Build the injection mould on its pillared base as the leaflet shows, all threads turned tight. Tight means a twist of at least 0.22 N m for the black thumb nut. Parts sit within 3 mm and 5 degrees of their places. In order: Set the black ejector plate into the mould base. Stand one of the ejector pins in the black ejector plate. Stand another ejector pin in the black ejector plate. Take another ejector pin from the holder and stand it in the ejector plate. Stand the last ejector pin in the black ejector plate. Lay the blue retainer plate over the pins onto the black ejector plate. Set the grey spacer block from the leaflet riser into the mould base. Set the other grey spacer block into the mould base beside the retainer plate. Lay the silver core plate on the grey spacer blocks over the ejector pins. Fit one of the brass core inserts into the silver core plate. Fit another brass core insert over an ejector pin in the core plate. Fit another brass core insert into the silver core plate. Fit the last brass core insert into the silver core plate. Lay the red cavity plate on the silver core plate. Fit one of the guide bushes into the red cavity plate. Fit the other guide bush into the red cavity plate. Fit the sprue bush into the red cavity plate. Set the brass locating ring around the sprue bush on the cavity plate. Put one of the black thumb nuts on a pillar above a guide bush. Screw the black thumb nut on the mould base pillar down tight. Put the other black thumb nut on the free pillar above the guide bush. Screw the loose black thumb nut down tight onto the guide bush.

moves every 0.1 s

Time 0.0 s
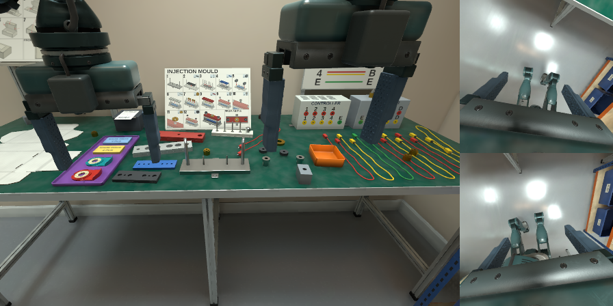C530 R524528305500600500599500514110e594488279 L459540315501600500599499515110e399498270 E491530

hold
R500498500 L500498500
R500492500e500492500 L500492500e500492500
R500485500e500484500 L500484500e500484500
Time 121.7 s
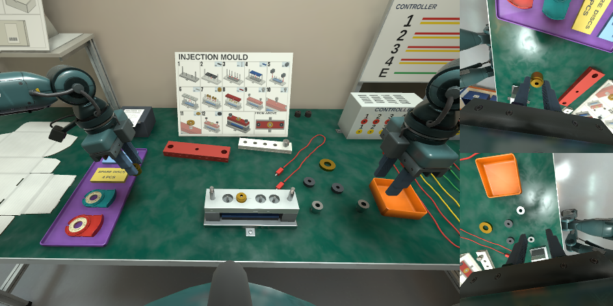C543 R580588322500600500497500400038e626529264 L444595340524597500499500600025e381528284 E500543

B494476500
B495480500
B497483500
B498487500
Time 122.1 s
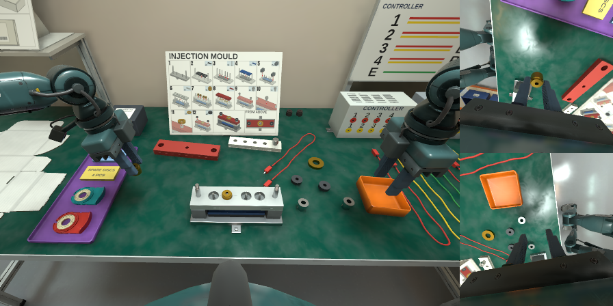C543 R580588322500600500497500400038e627529264 L444595340524597501499500600025e382528284 E500543

B498492500
B499496500
B501497500
B503494500
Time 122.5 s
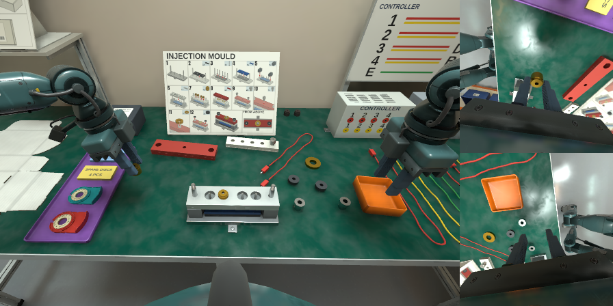C543 R580588322500600500497500400038e628529264 L444595340524597501499500600025e383529284 E500543

B506488500
B508482500
B511476500
B513472500
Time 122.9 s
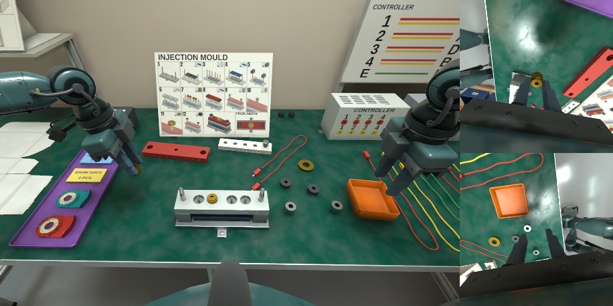C543 R580588322500600500497500400038e628529264 L444595340524597501499500600025e383529284 E500543

B515468500
B516466500
B517464501
B518463501
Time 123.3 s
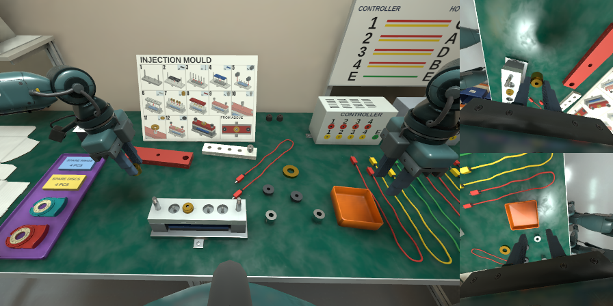C543 R580588322500600500497500400038e628529264 L444595340524597500499500600025e382529284 E500543

B518462500
B517463500
B516465500
B515467501
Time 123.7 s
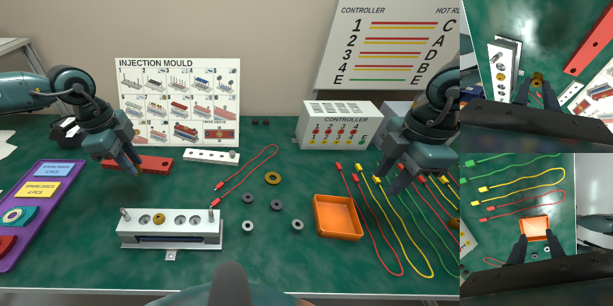C543 R580588322500600500497500400038e626529263 L444595340524597500499500600025e381528283 E500543

B514471500
B512475500
B510479500
B508484501
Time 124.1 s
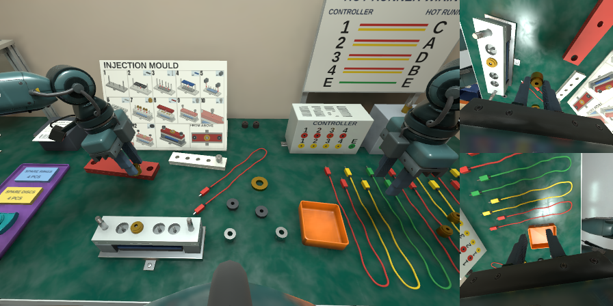C543 R580588322500600500497500400038e627529263 L444595340524597500499500600025e381528284 E500543

B505490500
hold
hold
hold
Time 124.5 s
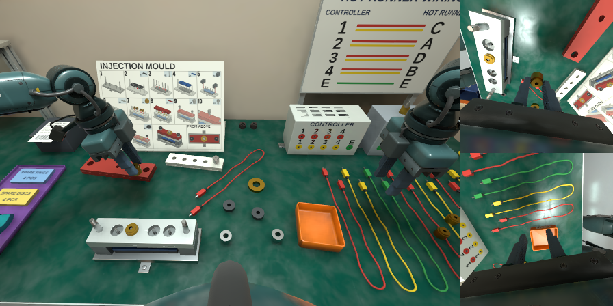C543 R580588322500600500497500400038e628529264 L444595340524597501499500600025e383528284 E500543

hold
hold
hold
hold
L497500489
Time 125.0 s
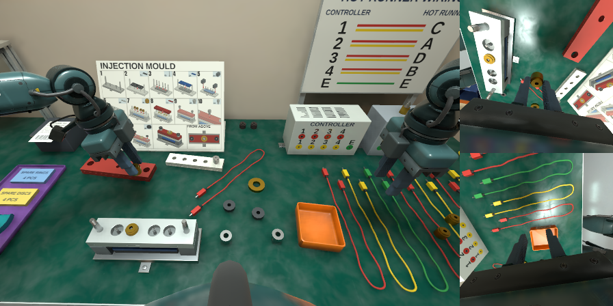C543 R580588322500600500497500400038e628529264 L444595340524597500499500600025e382529284 E500543

L494501476500501500500
L490502463
L488503455499502499500
L487503451
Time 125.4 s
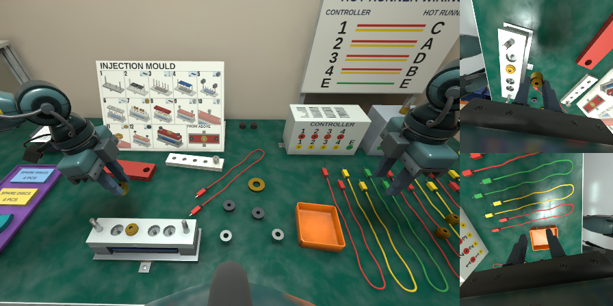C543 R580588322500600500497500400038e628529264 L440596327524597500500499600025e375530273 E500543

L488502452
L491502461499501500500
L493501473
L496501486499501500500
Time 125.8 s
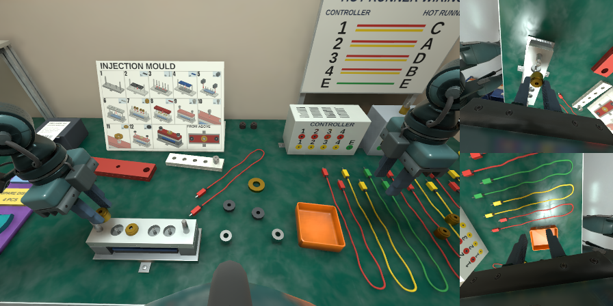C543 R580588322500600500497500400038e628529264 L436596310524597499502500600025e368534260 E500543

hold
hold
hold
hold
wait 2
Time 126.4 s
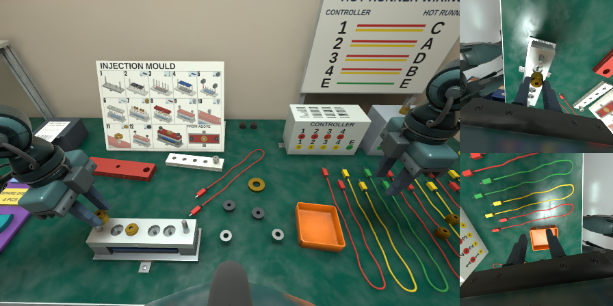C543 R580588322500600500497500400038e628529264 L435597309524597499502501600025e368534258 E500543

L505508500
L510517501e504499512
L509521501e505499513
L505519501
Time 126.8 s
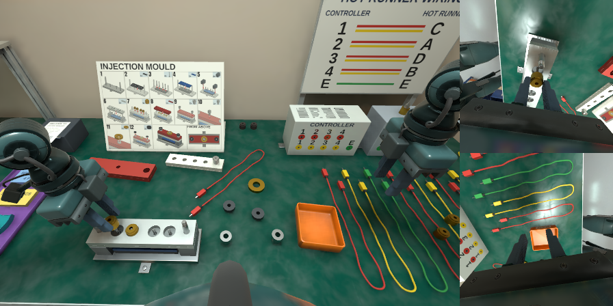C543 R580588322500600500497500400038e628529264 L438603309524597499502501600025e369534262 E500543

L501514500501500500500
L500509499
L500508499
L500510500
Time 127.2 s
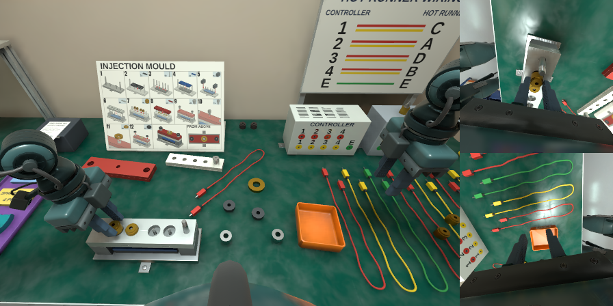C543 R580588322500600500497500400038e628529264 L439608309524597499502500600025e369535263 E500543

L500511501
L500510500
L500506500
hold
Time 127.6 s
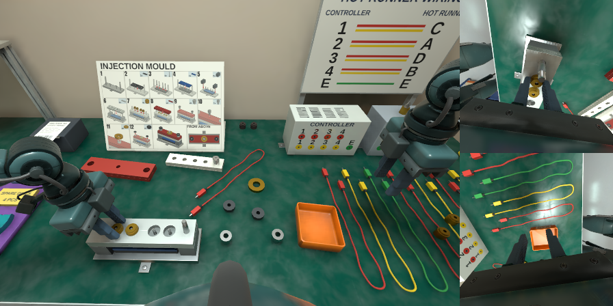C543 R580588322500600500497500400038e628529264 L439611310524597500502500600025e370536264 E500543

hold
L499502500500500500513
hold
hold
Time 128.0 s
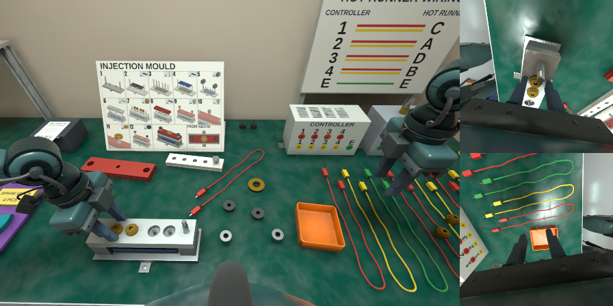C543 R580588322500600500497500400038e627529264 L439611310524597500502500600038e370536264 E500543

hold
R502501500500500500506 L500499498
R510505499 L500490499
R522510497 L499477501500500501500
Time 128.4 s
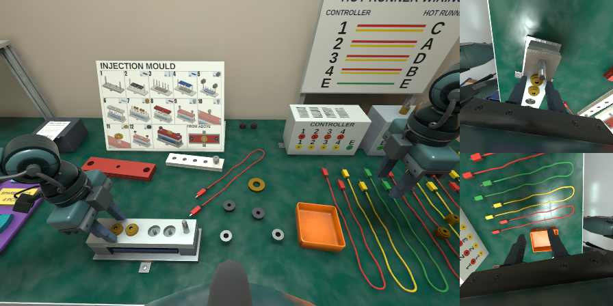C543 R581589322500600500497500400044e628530263 L439610309524597499502500600038e370536263 E500543

R537516495 L492462507500500504500
R548521494500499500500 L482454514500499506500
R554524494 L467463525500499507500
R556525493500499500500 L454479533500500508500e502491502
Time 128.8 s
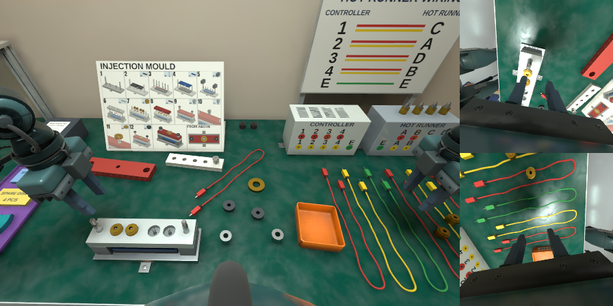C543 R602598319500600500498500400044e632535252 L429593317516599500501500600038e369532262 E500543

R556527494 L446496538500500509500e503493506
R555528494500499500500 L445506540500500509500
R550530494 L447513539500500508500
R543530495 L450515536500500508500
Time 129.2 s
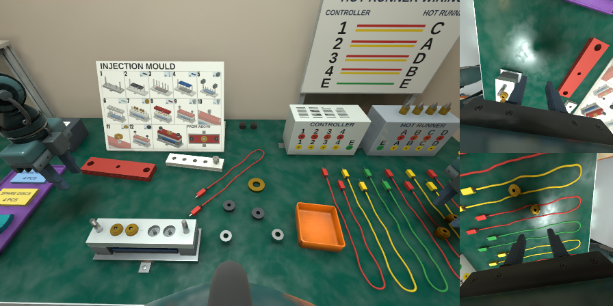C543 R622609317499600500499500400044e633539244 L409594331506600500501500600038e371531265 E500543

R530527496 L460513528500500506500
R517522498 L473510519500500505500
R506513500 L486506510
L495502504
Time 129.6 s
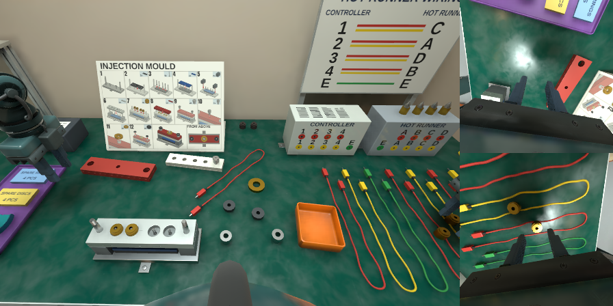C543 R631618316500600500499500400044e633540244 L397598340500600499501501600038e373531270 E500543

hold
hold
hold
R502510499
R503521498
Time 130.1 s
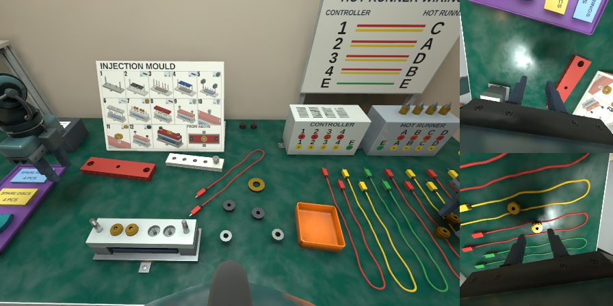C543 R631619316500600500499500400044e633540245 L397598340500600500501500600038e373531270 E500543

R503524498
R501520499
R500511500
hold
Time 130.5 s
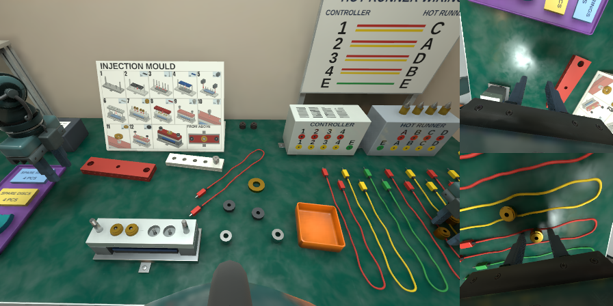C543 R632628316500600500499500400044e633541247 L397598340500600500501500600038e373531270 E500543

R500500500
R500500499500500500460
R500500500500500500460
R500500500500500500460
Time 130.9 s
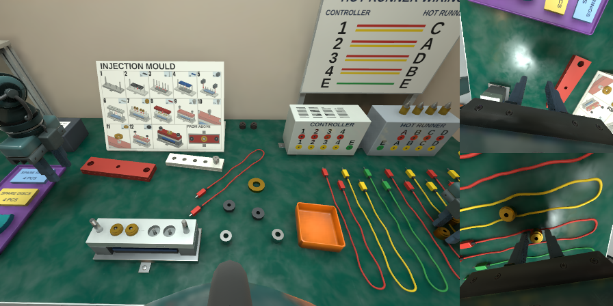C543 R632628316500600500499500400029e633541247 L397598340500600500501500600038e373531270 E500543

R500500500500500500466
hold
hold
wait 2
R500488500
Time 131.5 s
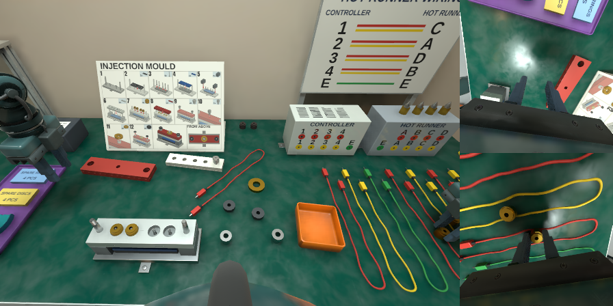C543 R632627315500600500499500400025e633541247 L397598340500600500501500600038e373531270 E500543

R497474500
R484461500
R469456499
R454461499
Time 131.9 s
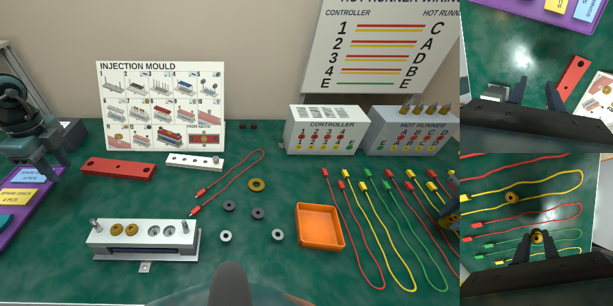C543 R623611315500600500499500400025e634540242 L397598340500600500501500600038e373531270 E500543

R444471499
R437481498
R434486498e497492522 Le501500500
R433490498e494489529
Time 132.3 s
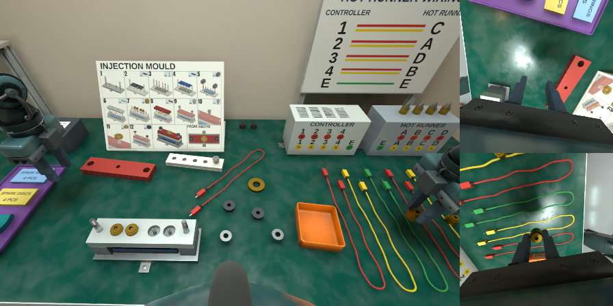C543 R597603314500600500499500400025e633538247 L397598340499600500501500600038e373531270 E500543

R433491499e491488536
R433493498500501500500e487489542
R433492498e483486545
R433492498
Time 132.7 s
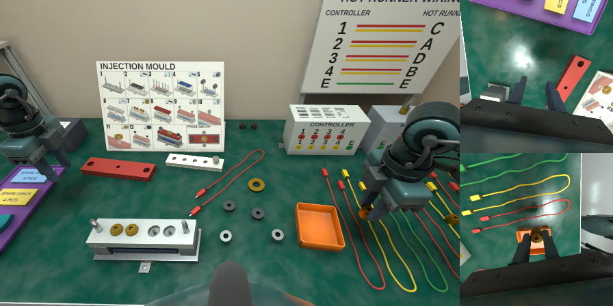C543 R572601314501600500498500400025e628533264 L397598340499600500501500600038e373531270 E500543

R434492498
R433492498
R434492499
R433492499e452488548
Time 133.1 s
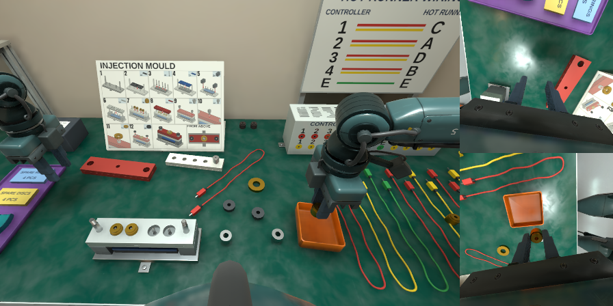C543 R541597313500600500499500400025e613527286 L397598340499600500501500600038e373531270 E500543

R433492499501500500500e448488544
R433491498e443490539
R433491498e441493533
R433492499e439494527
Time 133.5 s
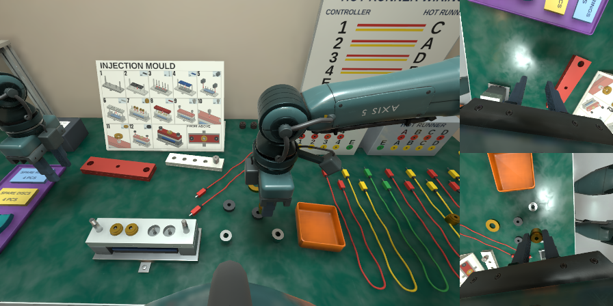C543 R513593312501600500499500400025e590523303 L397598340499600500501500600038e373531270 E500543

R433492499e438495521
R433492499e437496515
R434492498501501501500
R433494499
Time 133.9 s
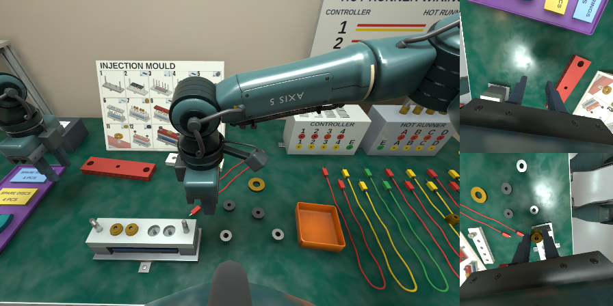C543 R485590310501600500498500400025e563522310 L397598340499600500501500600038e373531270 E500543

R434496499
R436502499
R443509499
R461516500
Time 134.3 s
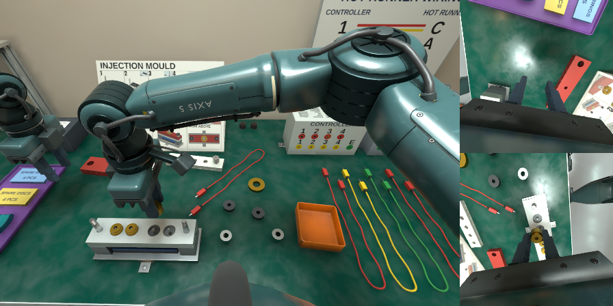C543 R462591309501600500498500400025e537525308 L397598340499600500501500600038e373531270 E500543

R479519502
R493514503
hold
hold
hold
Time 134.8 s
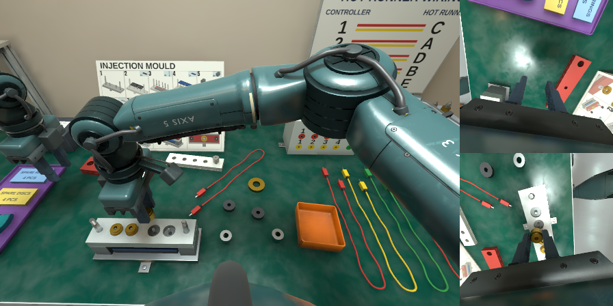C543 R457597310500600500498500400025e531529307 L397598340500600500501500600038e373531270 E500543

hold
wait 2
R499509498
R498518496
R499522496
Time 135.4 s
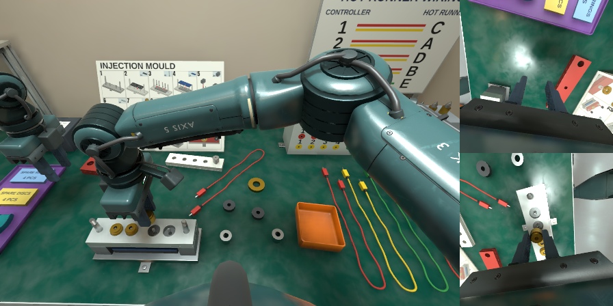C543 R456600309500600500498500400025e530530307 L397598340500600500501500600038e373531270 E500543

R500518498
R502514498
R503509498
R502507500
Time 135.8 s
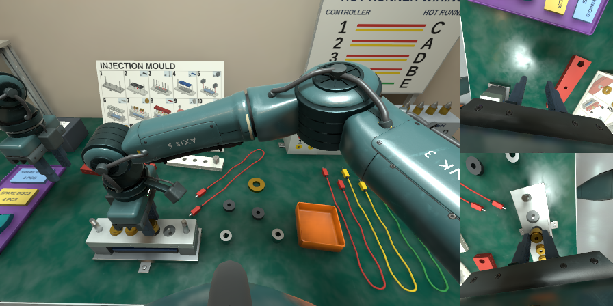C543 R457607308500600500498500400025e530534307 L397598340500600500501500600038e373531270 E500543

R500507501
R499508500
R500508500
R500508500
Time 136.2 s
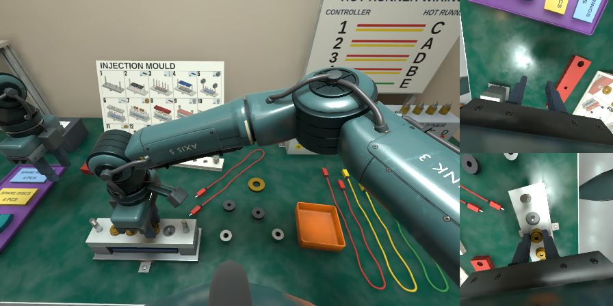C543 R457610308500600500498500400025e530535307 L397598340500600500501500600038e373531270 E500543

R500507500
R500504500
hold
hold
R500502500500500500513
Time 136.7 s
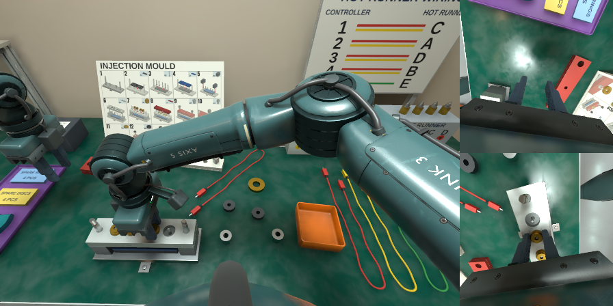C543 R457611308500600500498500400025e530536307 L397598340499600500501500600038e373531270 E500543

hold
hold
hold
R500495498
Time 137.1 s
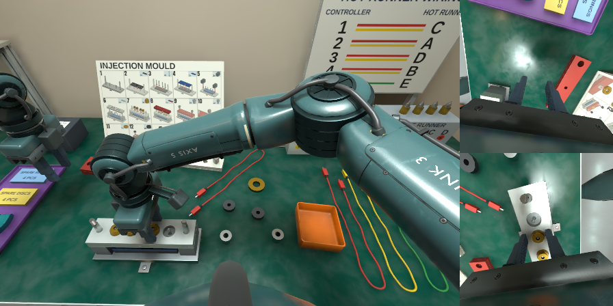C543 R457612309499600500497500400037e530536307 L397598340499600500501500600038e373531270 E500543

R500484498
R508471501
R523462502
R540465504499500500506
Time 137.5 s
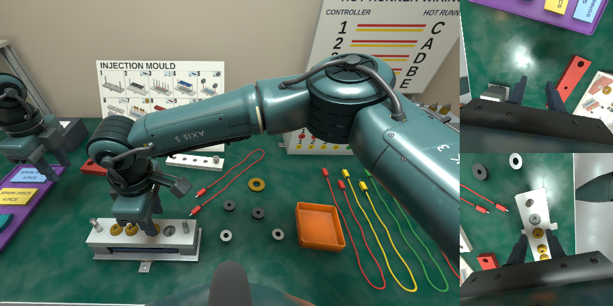C543 R461601309499600500498500400038e535530309 L397598340500600500501500600038e373531270 E500543

R554477505
R563490505
R566498505
R567504505e563493495
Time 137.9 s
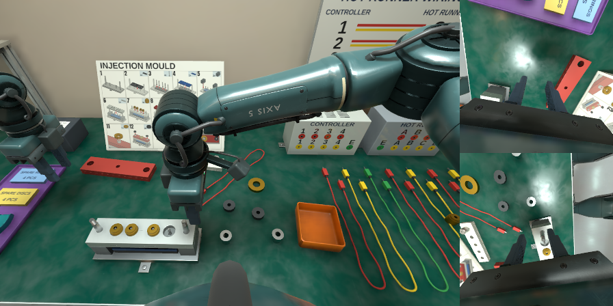C543 R485595311499600500498500400044e560525311 L397598340500600500501500600038e373531270 E500543

R567506505e563495490
R567507505
R566507505
R566508505
